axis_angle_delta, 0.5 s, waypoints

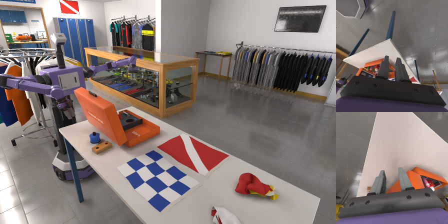R 533 -280 135, 31 17 -93, -41 91 3, 36. L 490 489 257, 28 -38 -88, 80 60 0, 20. Base. Camera 1832 -1018 776, -47 78 -41, 85 52 2

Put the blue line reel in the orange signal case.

right position: 4.0 -8.4 0.1; rotation: 0.14 -0.30 0.94 22.6; gripper: 4.0
left position: 0.0 0.0 0.0
base: 0.0 0.0 0.0
